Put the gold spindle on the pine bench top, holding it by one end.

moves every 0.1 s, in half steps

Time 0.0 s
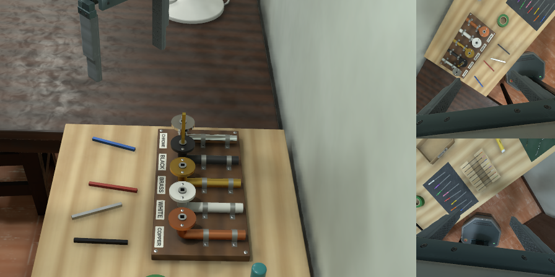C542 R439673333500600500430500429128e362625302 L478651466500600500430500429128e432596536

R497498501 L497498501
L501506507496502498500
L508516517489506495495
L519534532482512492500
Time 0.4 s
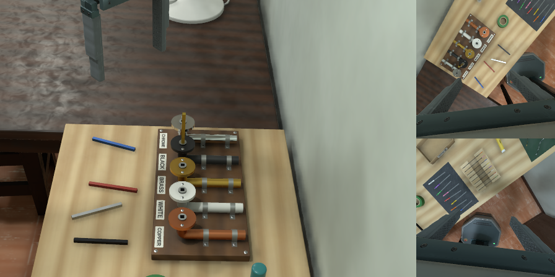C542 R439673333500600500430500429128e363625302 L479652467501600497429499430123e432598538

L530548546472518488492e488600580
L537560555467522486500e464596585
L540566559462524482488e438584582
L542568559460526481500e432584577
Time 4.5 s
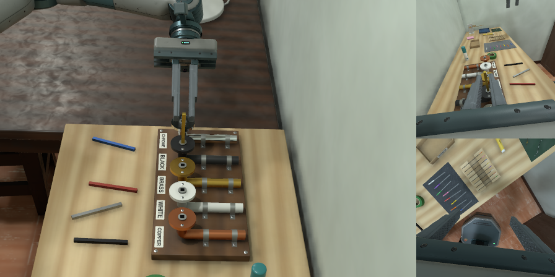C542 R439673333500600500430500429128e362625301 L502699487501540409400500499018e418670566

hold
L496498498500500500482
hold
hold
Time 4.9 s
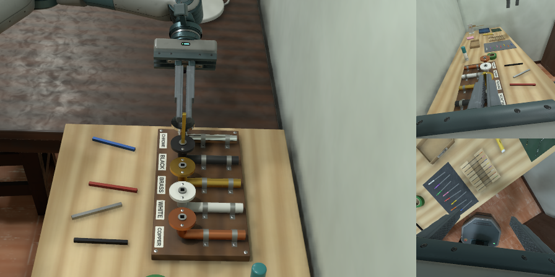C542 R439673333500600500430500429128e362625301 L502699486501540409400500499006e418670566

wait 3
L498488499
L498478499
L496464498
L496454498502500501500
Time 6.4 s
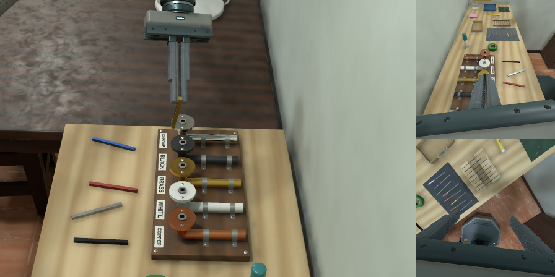C542 R439673333500600500430500429128e362625301 L499689487504567426402489485006e417654567

L467500497546482520500
L462504497546480520500
L460508496546482520500
L459514495546482520500
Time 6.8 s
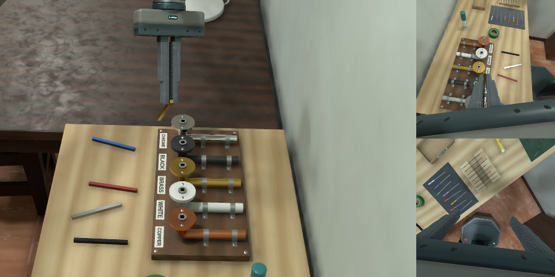C542 R439673333500600500430500429128e362625302 L494689486503583445406484472006e419644565

L457518494546482520500
L457524494546482520500
L455528494547482518500
L456534492547480518500
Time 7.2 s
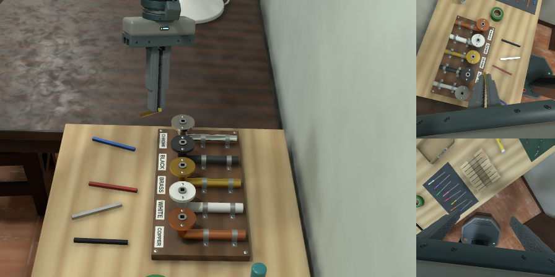C542 R439673333500600500430500429128e362625302 L489692485498593464410483460006e424637562

L456538492547480518500
L457542493546480520500
L457548493546482520500
L459554493546482520500
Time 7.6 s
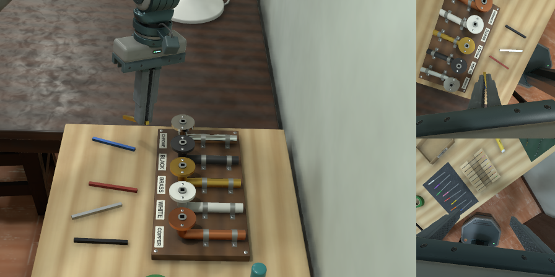C542 R439673333500600500430500429128e362625302 L482699484490599490417486446006e434634556

L462560492546482520500
L464564493546480520500
L468568493546480520500
L472574494544482519500
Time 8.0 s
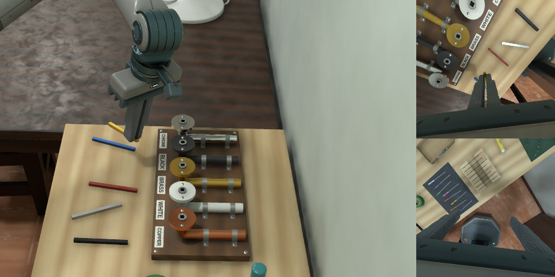C542 R439673333500600500430500429128e362625302 L477708483481598510423492436006e448640548

L476584494537486516500
L480592496528490512500
L484586497517494507500
L487572499
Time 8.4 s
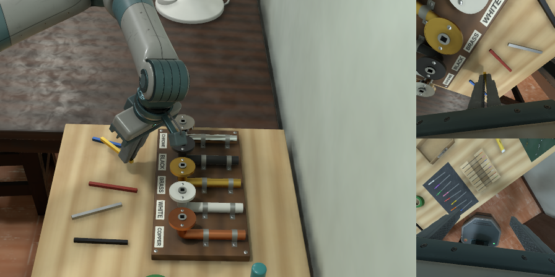C542 R439673333500600500430500429128e362625302 L473723482471591528429499429006e459652541

L494546499
hold
hold
hold
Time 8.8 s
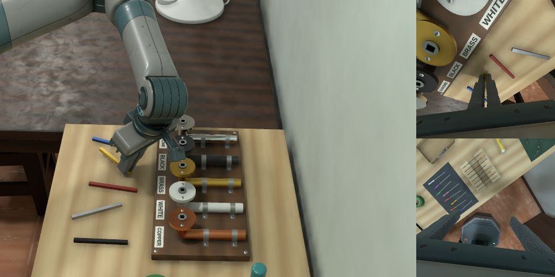C542 R439673333500600500430500429128e362625301 L473729482470591529430499429006e460654540

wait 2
L497498501
L497502501
L497506501
L498510499
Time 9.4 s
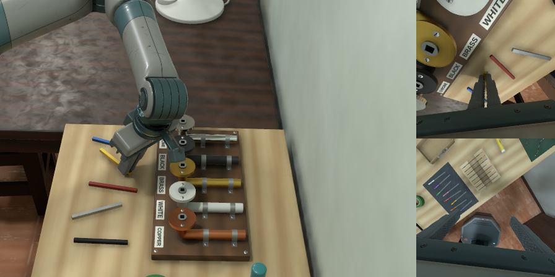C542 R439673333500600500430500429128e362625302 L473730482470591528430499429006e460654540

L498510499
L498510499501500498500
L497508501
L497506501
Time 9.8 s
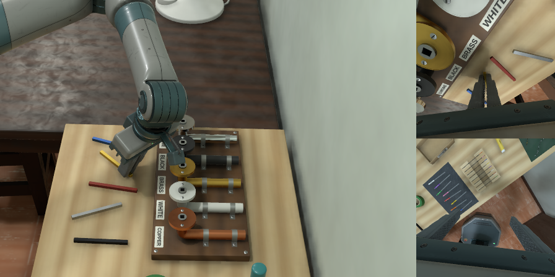C542 R439673333500600500430500429128e362625302 L473731482471591529430500429006e460654540

L497498501500500500500
hold
hold
hold
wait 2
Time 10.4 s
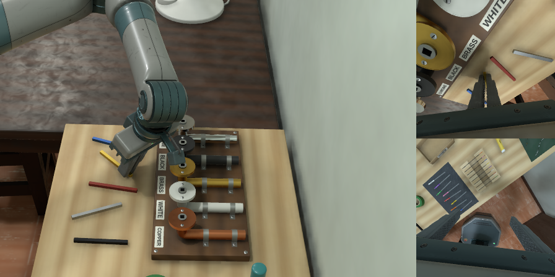C542 R439673333500600500430500429128e362625302 L473731482471591529430500429006e460654540

L497498501500500500522
hold
hold
hold
L496488498499500497500
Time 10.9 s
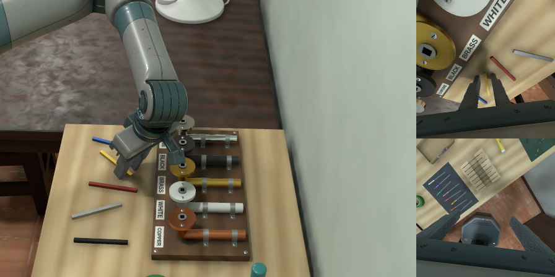C542 R439673333500600500430500429128e362625302 L473731482471591529430500429028e460654540

L496468498497500497500
L496444498493500491500
L497422501484500482503
L496410500478500475515
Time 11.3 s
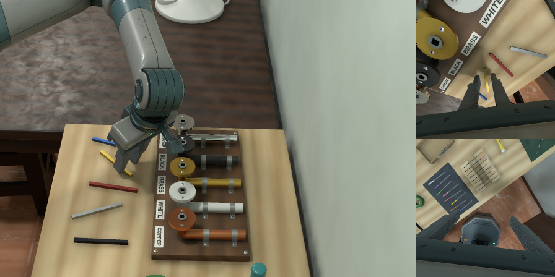C542 R439673333500600500430500429128e362625302 L473726482473592527430500429028e457649542

L495408502471500470500
L496412500472500473507
L497422501476500479500
L498438499484500487500
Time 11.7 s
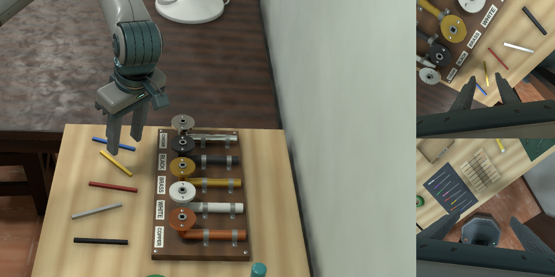C542 R439673333500600500430500429128e362625301 L473713482487598514430501429050e444634550

L498460499
hold
hold
hold
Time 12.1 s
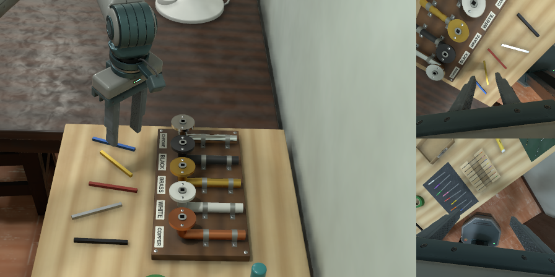C542 R439673333500600500430500429128e363625302 L473707482491599509430500429050e440631552

hold
hold
hold
hold
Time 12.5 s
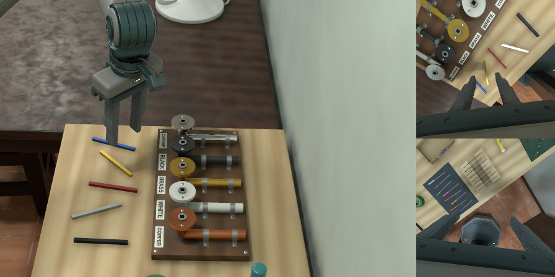C542 R439673333500600500430500429128e362625302 L473707482491599509430500429050e440631552

hold
hold
hold
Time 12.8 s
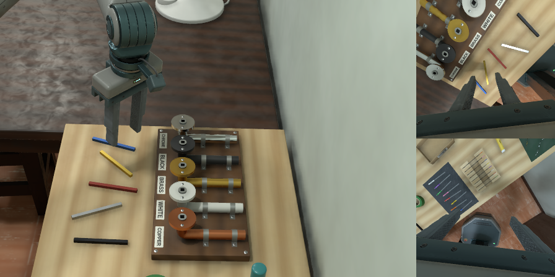C542 R439673333500600500430500429128e362625302 L473707482491599509430500429050e440631552

hold
hold
L497498501
done
